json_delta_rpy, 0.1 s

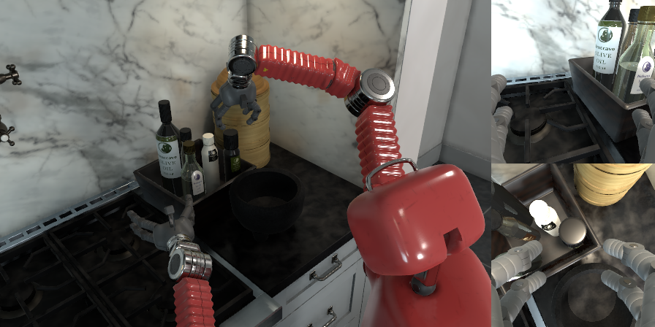R 408 -611 306, 16 -39 -91, -93 -38 0, 60, tips 18 -38 147, 18 38 147, -18 38 146, -18 -38 147. L 577 -362 169, 46 -88 -9, -89 -46 0, 126, tips 18 74 147, 18 -74 147, -18 -74 147, -18 74 147. Camera 284 557 907, 7 -84 -54, -100 -6 -4

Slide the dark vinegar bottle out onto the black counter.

{"right": {"position": {"x": 0.9, "y": -1.7, "z": -4.5}, "grip": 0.44, "thumb": {"thumb_x": 0.0, "thumb_y": 2.6, "thumb_z": 0.0}, "index": {"index_x": 0.0, "index_y": -2.5, "index_z": 0.0}, "middle": {"middle_x": 0.0, "middle_y": -2.5, "middle_z": 0.0}, "ring": {"ring_x": 0.0, "ring_y": 2.4, "ring_z": 0.0}}, "left": {"position": {"x": 0.8, "y": -2.8, "z": -0.7}}}
